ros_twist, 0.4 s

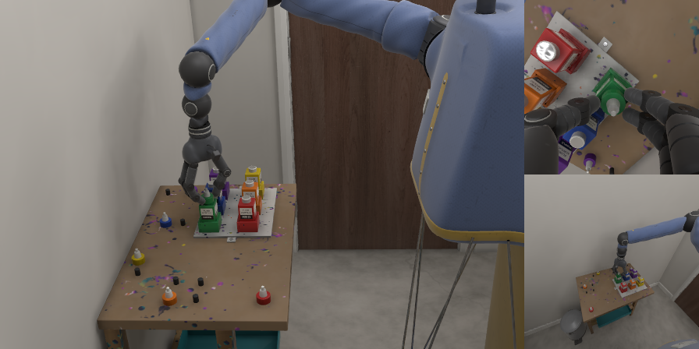R 723 -149 121, 0 1 -100, 82 58 0, 31, tips 0 -27 176, 15 26 178, -15 26 177. Base. Camera 412 1325 946, 9 -88 -46, -100 -7 -6

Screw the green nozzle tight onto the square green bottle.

twist: {linear: {x: 0.004, y: -0.001, z: 0.000}, angular: {x: -0.01, y: 0.01, z: 1.75}}
gripper: {position: 0.034}
thumb: {thumb_x: 0.000, thumb_y: -0.004, thumb_z: 0.000}
index: {index_x: 0.000, index_y: 0.003, index_z: 0.000}
middle: {middle_x: 0.000, middle_y: 0.000, middle_z: 0.000}
cmd_vel: {linear: {x: 0.000, y: 0.000}, angular: {z: 0.000}}
